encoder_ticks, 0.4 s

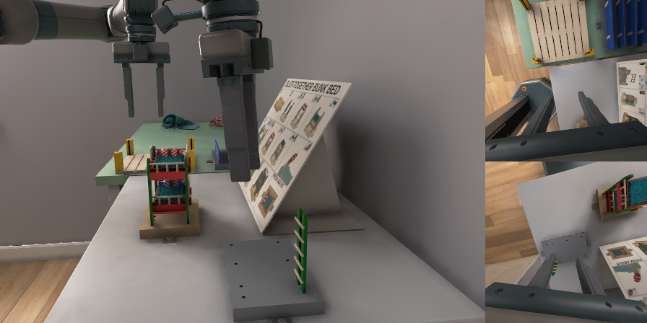R joints 91 39 -89 110 -94 91 -89, 594 -188 962, 9 -3 -100, 36 93 0, 50. L joints 97 65 -89 138 97 -92 -17, 412 300 986, 0 0 -100, 100 0 0, 60. Torso joints 688. Base. Camera 527 -668 1085, 13 96 -23, 99 -13 0
3086,2496,1039,3294,978,3089,1038,50,3151,2783,1030,3619,3151,997,1860,60,688,0,0,2048

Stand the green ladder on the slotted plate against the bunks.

3074,2556,1040,3230,958,3051,712,50,3151,2783,1030,3619,3151,997,1860,60,688,0,0,2048
